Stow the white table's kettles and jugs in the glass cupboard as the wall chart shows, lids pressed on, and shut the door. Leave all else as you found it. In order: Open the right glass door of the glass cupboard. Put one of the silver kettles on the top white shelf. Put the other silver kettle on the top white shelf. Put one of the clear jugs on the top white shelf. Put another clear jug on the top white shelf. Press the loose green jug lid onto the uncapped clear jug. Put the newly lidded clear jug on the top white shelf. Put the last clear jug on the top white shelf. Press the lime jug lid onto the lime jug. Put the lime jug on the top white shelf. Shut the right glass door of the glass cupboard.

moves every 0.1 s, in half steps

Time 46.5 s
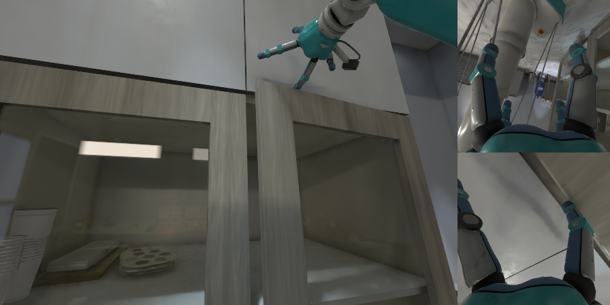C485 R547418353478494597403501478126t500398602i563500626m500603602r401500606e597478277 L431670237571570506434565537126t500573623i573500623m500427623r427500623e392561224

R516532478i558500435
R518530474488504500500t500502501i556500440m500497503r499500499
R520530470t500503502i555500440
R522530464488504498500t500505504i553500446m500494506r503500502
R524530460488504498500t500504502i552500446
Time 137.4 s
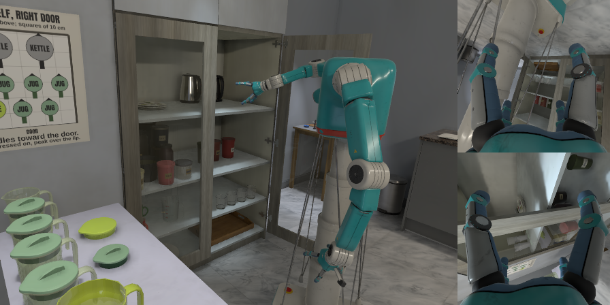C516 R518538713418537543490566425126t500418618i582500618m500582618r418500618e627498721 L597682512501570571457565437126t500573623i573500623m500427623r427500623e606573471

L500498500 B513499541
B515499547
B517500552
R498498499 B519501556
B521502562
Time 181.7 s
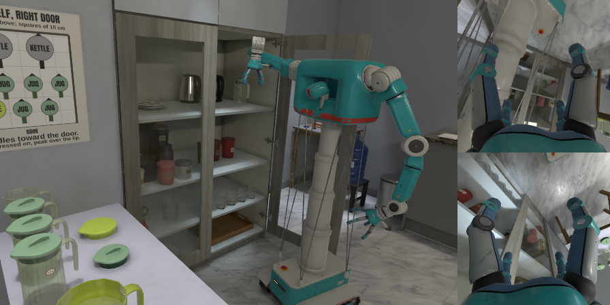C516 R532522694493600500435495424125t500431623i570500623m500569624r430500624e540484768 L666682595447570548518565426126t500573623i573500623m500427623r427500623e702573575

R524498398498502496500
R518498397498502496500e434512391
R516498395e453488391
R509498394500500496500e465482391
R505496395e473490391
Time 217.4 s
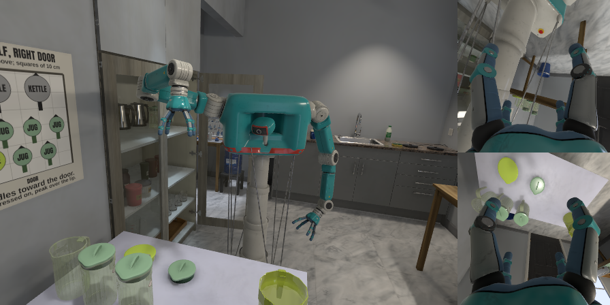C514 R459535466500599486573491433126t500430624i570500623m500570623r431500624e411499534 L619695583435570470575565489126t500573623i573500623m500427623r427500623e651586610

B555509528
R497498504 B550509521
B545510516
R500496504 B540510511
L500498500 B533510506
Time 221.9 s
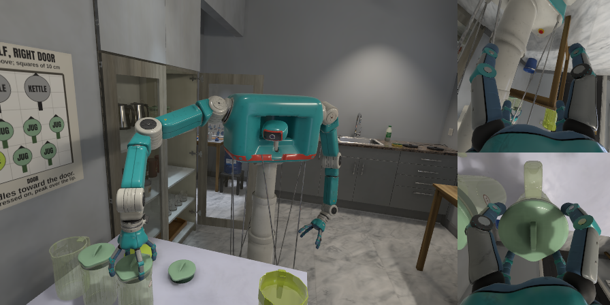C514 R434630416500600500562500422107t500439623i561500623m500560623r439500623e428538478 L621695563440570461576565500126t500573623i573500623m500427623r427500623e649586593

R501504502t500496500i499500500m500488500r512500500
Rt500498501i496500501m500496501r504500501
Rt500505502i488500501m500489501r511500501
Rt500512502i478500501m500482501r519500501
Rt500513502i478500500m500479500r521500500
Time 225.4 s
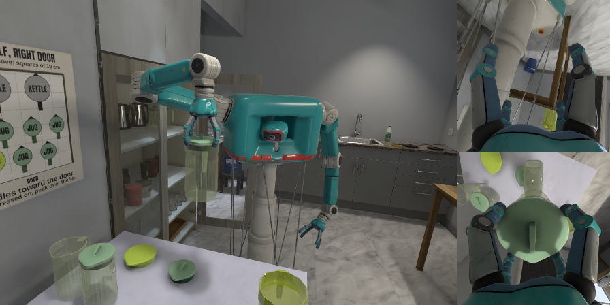C514 R482535439500600500572500431102t500438624i558500623m500554624r444500623e425498481 L621696563440570461576565500126t500573623i573500623m500427623r427500623e650586593

Ri478499500r520499500
Ri478499500r520499500 B497500497
Ri478499500r520499500 B491500492
R500496504i478499500r520499500 B485500484
Ri478498500r520498500 B478500477
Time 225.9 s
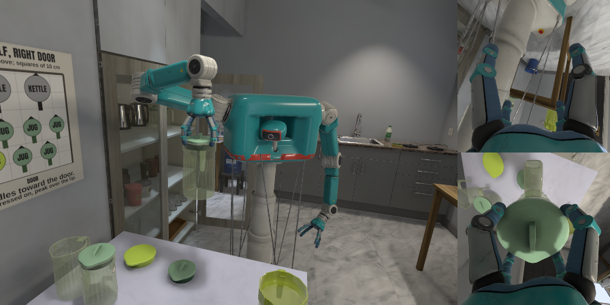C514 R478535444500600500570501429102t500438624i558500623m500554624r444500623e423498487 L621695566439570462576565498126t500573623i573500623m500427623r427500623e650586595

R497494510i478498500r520498500 B472500471
Ri478498500r520498500 B466499466
Ri478498500r520498500 L500498500 B460499459
Ri478498500r520498500 B454499451
Ri478498500r520498500 B450499443
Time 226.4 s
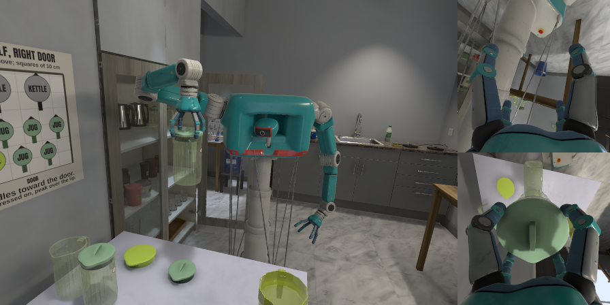C514 R464535475500600500562500421102t500438624i558500623m500554624r444500623e414498520 L619695579435570469575565489126t500573623i573500623m500427623r427500623e651586604

R498496505i478498500r520498500 B445499437
Ri478498500r520498500 B441500428
Ri478498500r520498500 L499498498 B437501421
Ri478498500r520498500 B434501416
R501496502i478498500r520498500 B430502413
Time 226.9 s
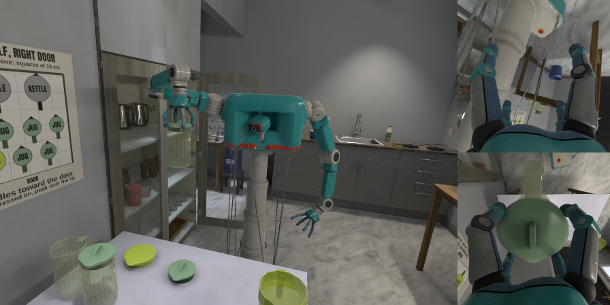C514 R446535526500600500545500411102t500438624i558500623m500554624r444500623e407498578 L619695598431570482572565475126t500573623i573500623m500427623r427500623e656586616

Ri478498500r520498500 B428502409
Ri478498500r520498500 B426502408
Ri478498500r520498500 B425502408
Ri478498500r520498500 L501498499 B424503405
Ri478498500r520498500 B425504406
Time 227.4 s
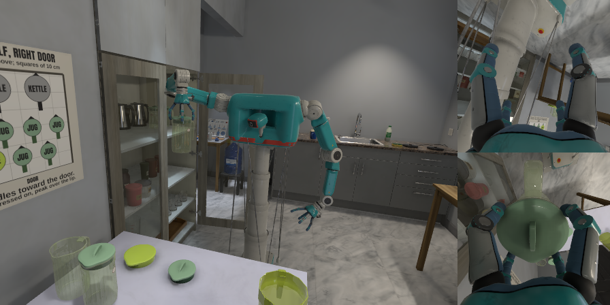C514 R438535586500600500524500403102t500438624i558500623m500554624r444500623e413498652 L623695616428570498564565459126t500573623i573500623m500427623r427500623e663586627

Ri478498500r520498500 B426503408
Ri478498500r520498500 B427503411
Ri478498500r520498500 B429504413
Ri478498500r520498500 B432504415
Ri478498500r520498500 B435504419
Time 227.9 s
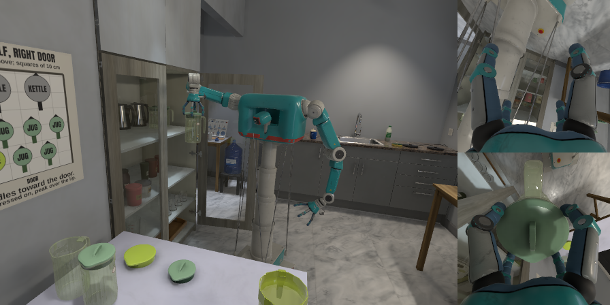C514 R445535652500600500499500400102t500438624i558500623m500554624r444500623e436498722 L631695635430570516552565444126t500573623i573500623m500427623r427500623e673586635

Ri478498500r520498500 B438505423
Ri478498500r520498500 B442505429
Ri478498500r520498500 B447504436
Ri478498500r520498500 B451504442
R499498496t500511501i478497500m499482499r520498500 B456504448
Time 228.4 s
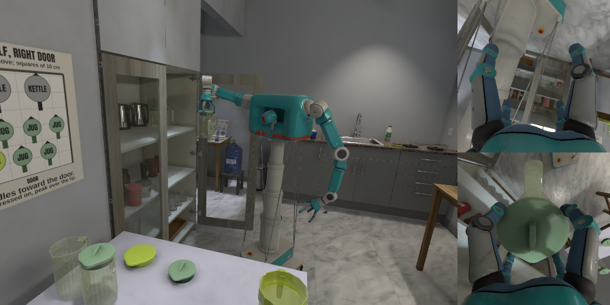C514 R462535706500600500477500403102t500438624i558500623m500554624r444500623e467498773 L641695648436570531538565434126t500573623i573500623m500427623r427500623e681586639

Ri478497500m499482499r520497500 L502498500 B462504456
Ri478497500m499482499r520497500 B469504464
R497498496i478497501m499482500r520497500 B475504471
Ri478497501m499482500r520497500 B482504481
R498498496i478497501m499482500r520497500 B488504491
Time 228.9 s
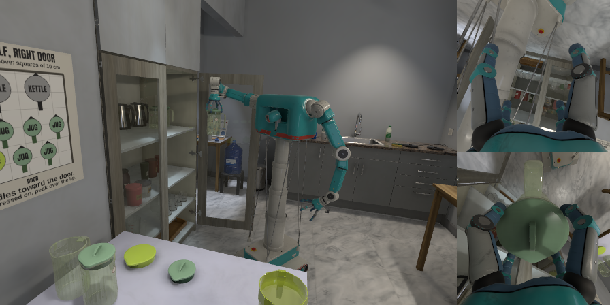C514 R474535729500600500467500406102t500438624i558500624m500554623r444500623e488498798 L645695653439570538531565431126t500573623i573500623m500427623r427500623e684586640

Ri478497501m499482500r520497500
Ri478497500m499482500r520497500
Ri478497500m499482500r520497500
Ri478497500m499482500r520497500
Ri478497500m499482500r520497500
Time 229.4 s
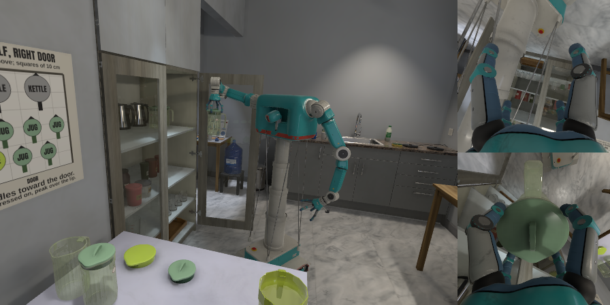C514 R474535729500600500467500406102t500438624i558500624m500554623r444500623e489498799 L645696654439570538531565431126t500573623i573500623m500427623r427500623e685586640

Ri478497500m499482500r520497500
Ri478497500m499482500r520497500
Ri478497500m499482500r520497500
Ri478497500m499482500r520497500
Ri478497500m499482500r520497500
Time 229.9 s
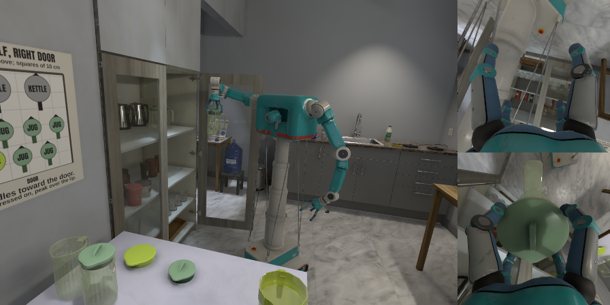C514 R474535729500600500467500406102t500438624i558500624m500554624r444500623e489498799 L645696653439570538531565431126t500573623i573500623m500427623r427500623e684586640

Ri478497500m499482500r520497500 B500500500
Ri478497500m499482500r520497500 B503500498
Ri478497500m499482500r520497500 B508500494
Ri478497500m499482500r520497500 B515500487
Ri478497500m499482500r520497500 B522499478
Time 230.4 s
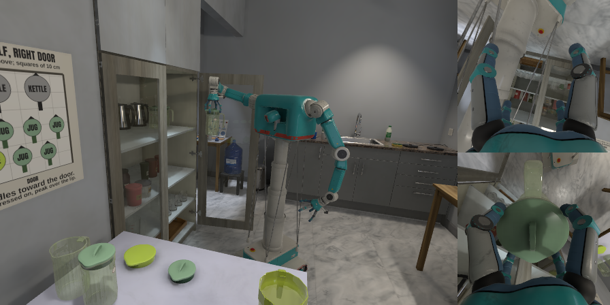C514 R470535726500600500467500406102t500438624i558500624m500554624r444500623e485498796 L641696650439570538531565431126t500573623i573500623m500427623r427500623e681586638

Ri478497500m499482500r520497500 B530499468
R498498502i478497500m499482500r520497500 B537498460
Ri478497500m499482500r520497500 B543497453
Ri478497500m499482500r520497500 L496498498 B549496449
Ri478497500m499482500r520497500 B555495448
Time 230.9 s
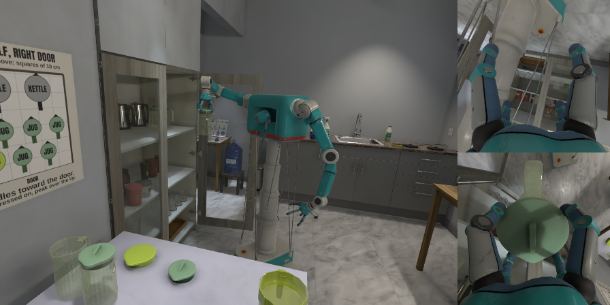C514 R457535728500600500458500409102t500438624i558500624m500554624r444500623e478498795 L619696635443570544524565428126t500573623i573500623m500427623r427500623e657586618

Ri478497500m499482500r520497500 B560494448
Ri478497500m499482500r520497500 B564494446
Ri478497500m499482500r520497500 B568493447
Ri478497500m499482500r520497500 B571493448
Ri478497500m499482500r520497500 B572492451
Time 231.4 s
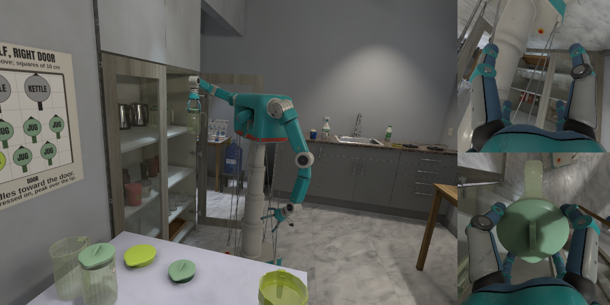C514 R431535737500600500440500420102t500438624i558500624m500554624r444500623e468498798 L571696612454570555509565424126t500573623i573500623m500427623r427500623e610586590

Ri478497500m499482500r520497500 B573492453
Ri478497500m499482500r520497500 B574492457
Ri478497500m499482500r520497500 B573492461
Ri478497500m499482500r520497500 B572492463
Ri478497500m499482500r520497500 B570492467
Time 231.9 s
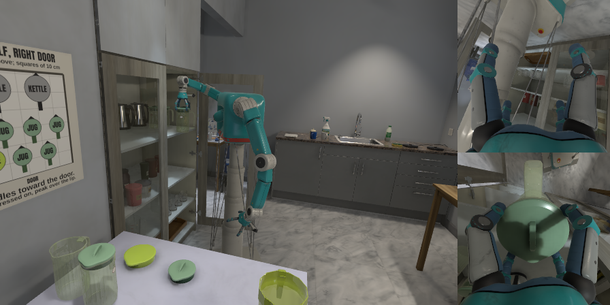C514 R408535750500600500424500435102t500438624i558500624m500554624r444500623e456498802 L518696599466570563493565424126t500573623i573500623m500427623r427500623e551586569

Ri478497500m499482500r520497500 L503498501 B567492471
Ri478497500m499482500r520497500 B563492474
Ri478497500m499482500r520497500 B560492477
Ri478497500m499482500r520497500 B555492481
R500498500i478497500m499482500r520497500 B550491485
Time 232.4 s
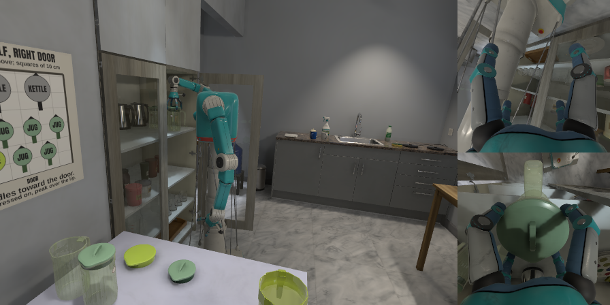C514 R388535762500600500415500448102t500438624i558500624m500554624r444500623e445498806 L474696595477570568481565426126t500573623i573500623m500427623r427500623e501586561

R502496499i478497500m499482500r520497500 B544491489
R502496499i478497500m499482500r520497500 B537491494
Rt500512502i478497500m499482500r520497500 B530491499
Ri478497500m499482500r520497500 B523490504
Ri478497500m499482500r520497500 B515490508
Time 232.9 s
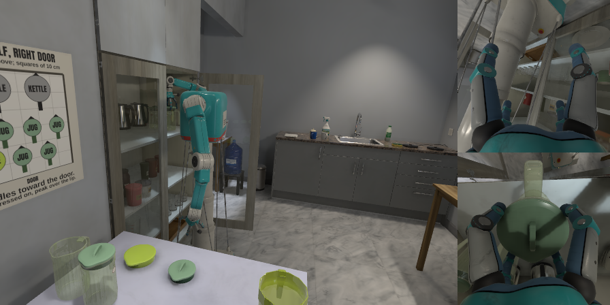C514 R378535769500600500411501455102t500438624i558500624m500554624r444500623e438498809 L449696596483570569475565428126t500573623i573500623m500427623r427500623e470586559

Rt500512501i478497500m499482500r520497500 B508489513
Ri478497500m499482500r520497500
Ri478497500m499482500r520497500
Ri478497500m499482500r520497500
Ri478497500m499482500r520497500
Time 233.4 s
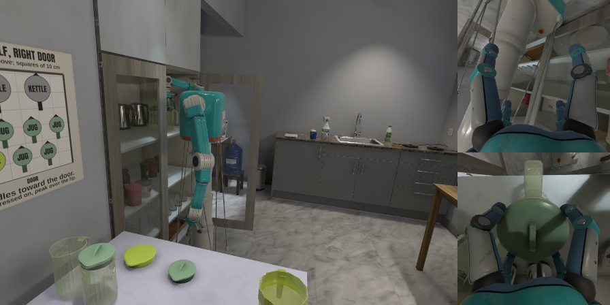C514 R374535767500600500412500453102t500439624i558500624m500554624r444500623e432498809 L450696596481570569476565428126t500573623i573500623m500427623r427500623e470586560

Ri478497500m499482500r520497500
Ri478497500m499482500r520497500
Ri478497500m499482500r520497500
Ri478497500m499482500r520497500
Ri478497500m499482500r520497500
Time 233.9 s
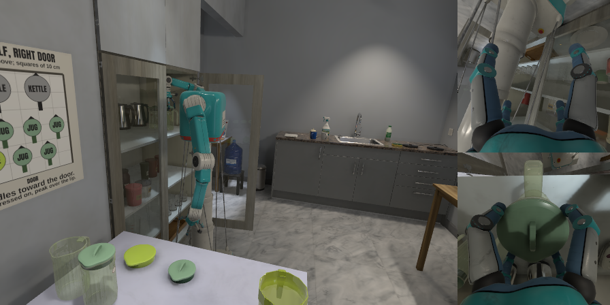C514 R374535767500600500412500453102t500439624i558500624m500554624r444500623e432498809 L450696596481570569476565428126t500573623i573500623m500427623r427500623e470586560

Ri478496500m499482500r520497500
R493498501i478496500m499482500r520497500 B500500500
R470498501i478496500m499482500r520497500
R440500502i478496500m499482500r520497500
R417502502i478496500m499482500r520497500
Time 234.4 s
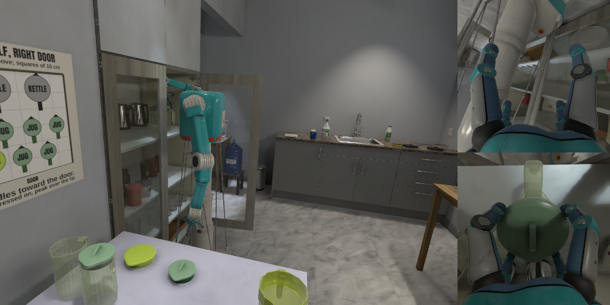C514 R368535768500600500412500453102t500439624i558500624m500554624r444500623e426500807 L450696596481570569476565428126t500573623i573500623m500427623r427500623e470586560

R408502507i478496500m499482500r520497500
R408504513i478496500m499482500r520496500
R410504516i478496500m499482500r520496500
R414502521i478496500m499482500r520496500
R416500524i478496500m499482500r520496500
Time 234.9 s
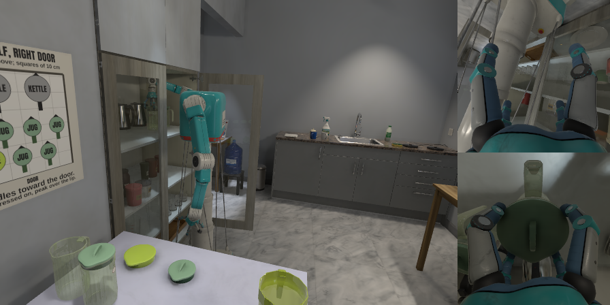C514 R341537772501600500412501453102t500439624i558500624m500554624r444500623e409504797 L450696596481570569476565428126t500573623i573500623m500427623r427500623e470586560

R418500525500500503500i478496500m499482500r520496500
R424500523i478496500m499482500r520496500
R440502518i478496500m499482500r520496500
R459504513i478496500m499482500r520496500
R478508508i478496500m499482500r520496500
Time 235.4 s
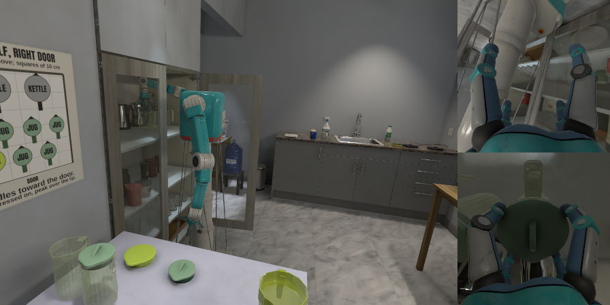C514 R325539777500600500412500453102t500439624i558500624m500554624r444500623e396504785 L450696596481570569476565428126t500573623i573500623m500427623r427500623e470586560

R493512503500500500500i478496500m499482500r520496500
R498516501500500500500i478496500m499482500r520496500
R500514500i478496500m499482500r520496500
R502512499i478496500m499482500r520496500
Ri479496501m499482500r520496500
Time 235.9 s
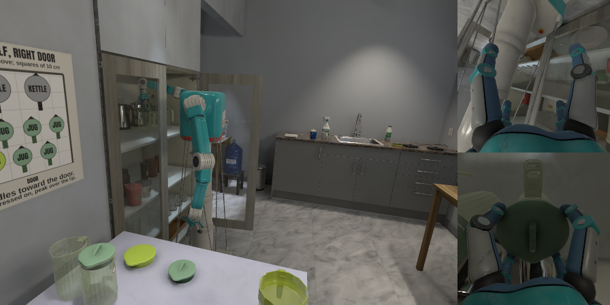C514 R325541777500600500412500452102t500439624i558500623m500554624r444500623e395505784 L450696596481570569476565428126t500573623i573500623m500427623r427500623e470586560

Ri479496501m499482500r520496500
Ri479496501m499482500r520496500
R500498500500500500500i479496500m499482500r520496500
Ri479496500m499482500r520496500
Ri478496500m499482500r520496500
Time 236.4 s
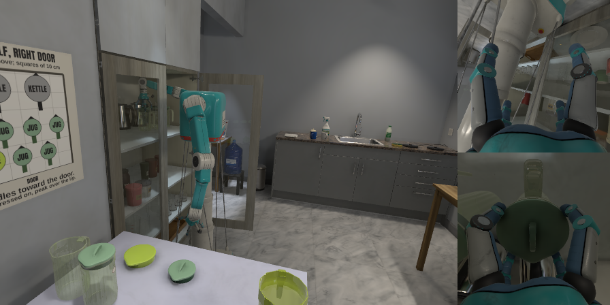C514 R324541777500600500412500452102t500439624i558500624m500554624r444500623e395505784 L450696596481570569476565428126t500573623i573500623m500427623r427500623e470586560

Ri479496500m499482500r520496500
Ri479496500m499482500r520496500
R500496500i479496500m499482500r520496500
Ri479496500m499482500r520496500
Ri478496501m499482500r520496500
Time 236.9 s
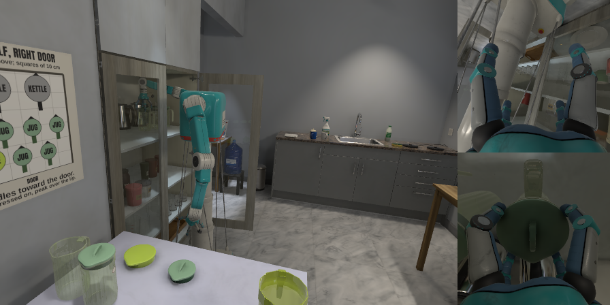C514 R324541777500600500412500452102t500439624i558500624m500554624r444500623e395505784 L450696596481570569476565428126t500573623i573500623m500427623r427500623e470586560

Ri478496501m499482500r520496500
Rt500511502i479497501m499483500r519497500
R503498500t500505501i490498501m499492500r509498501
Rt500499500i500500499m500501500r499500500
Rt500499500i501500500m500502500r498500500
